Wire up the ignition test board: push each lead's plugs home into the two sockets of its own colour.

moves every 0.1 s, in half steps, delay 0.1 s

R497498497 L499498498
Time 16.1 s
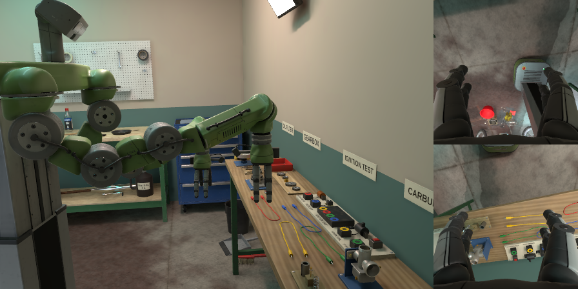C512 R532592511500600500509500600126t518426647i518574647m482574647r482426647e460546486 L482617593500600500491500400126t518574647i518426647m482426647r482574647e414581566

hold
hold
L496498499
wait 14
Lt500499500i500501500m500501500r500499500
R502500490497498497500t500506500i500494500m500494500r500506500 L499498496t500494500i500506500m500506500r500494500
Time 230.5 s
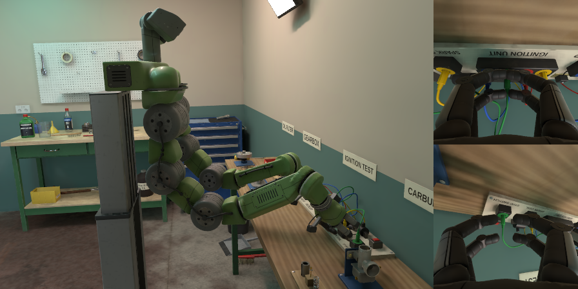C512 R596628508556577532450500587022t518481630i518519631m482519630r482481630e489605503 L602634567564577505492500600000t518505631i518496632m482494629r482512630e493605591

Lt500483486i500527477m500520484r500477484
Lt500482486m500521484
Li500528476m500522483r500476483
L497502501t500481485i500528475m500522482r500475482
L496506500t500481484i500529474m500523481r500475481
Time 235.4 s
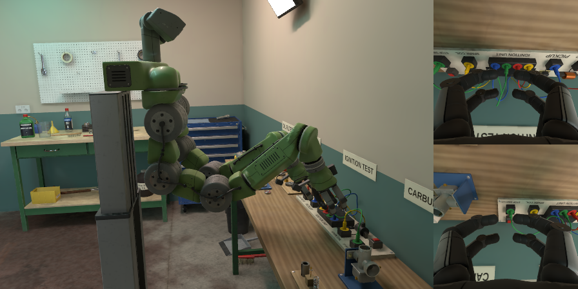C512 R585607505538592506488499599022t518481630i518519631m482519630r482481630e496590506 L584613566547588504492500600022t518519631i518481631m482481631r482519630e495596589

R473490492497506507500 L454454519499500522500
R476492494 L461472518499500513500
R482494496500502500500 L474484515499500506500
L485494509
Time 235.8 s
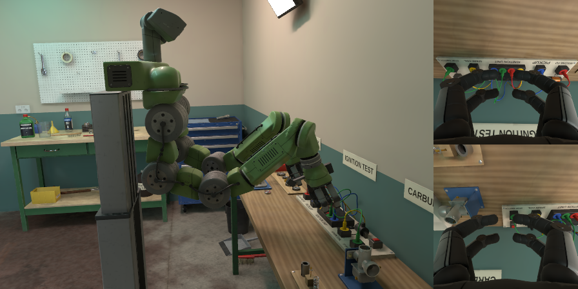C512 R580606503534594503492500600022t518481630i518519631m482519630r482481630e494588506 L576605569535594503492500600022t518519631i518481631m482481631r482519630e495591591

hold
hold
hold
hold
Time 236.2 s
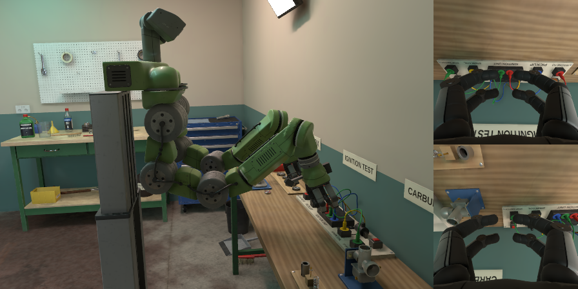C512 R580605503534594503492500600022t518481630i518519631m482519630r482481630e494588506 L575605569534594503492500600022t518519631i518481631m482481631r482519630e494591591

hold
hold
hold
hold
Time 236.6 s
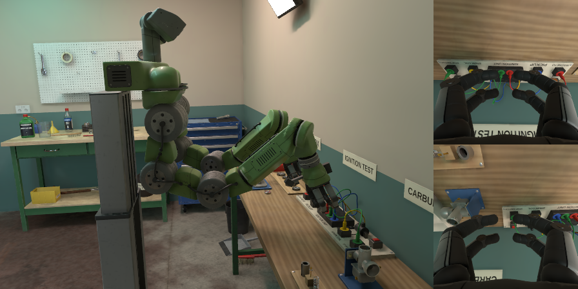C512 R579605503534594503492500600022t518481630i518519631m482519630r482481630e493588506 L575605569534594503492500600022t518519631i518481631m482481631r482519630e494591591

hold
hold
hold
hold
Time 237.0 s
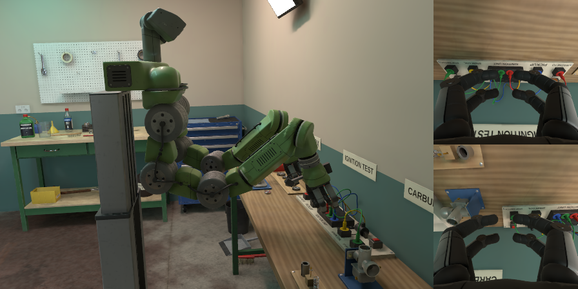C512 R580605503534594503492500600022t518481630i518519631m482519630r482481630e494588506 L575605569534594503492500600022t518519631i518481631m482481631r482519630e494591591

hold
hold
hold
hold
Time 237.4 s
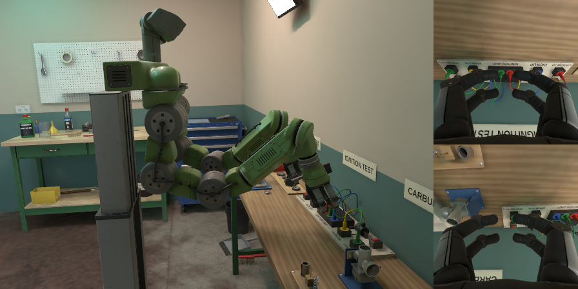C512 R579605503534594503492500600022t518481630i518519631m482519630r482481630e494588506 L575605569534594503492500600022t518519631i518481631m482481631r482519630e494591591

done
